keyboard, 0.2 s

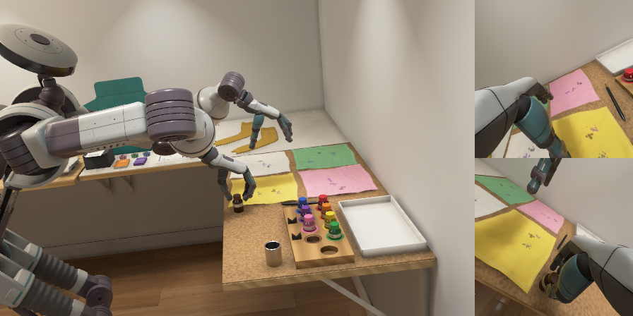R -89 697 1530, 0 100 1, 100 0 1, 34, tips 21 31 153, 30 85 155, 6 85 154. L 51 572 1698, 0 100 0, -97 0 -23, 119, tips 22 14 152, 30 -130 154, 6 -130 154. Base. Camera 759, -4 34 94, 99 13 0

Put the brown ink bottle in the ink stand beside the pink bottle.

R> x8 thumb 0 4 0 index 0 -4 0 middle 0 -3 0
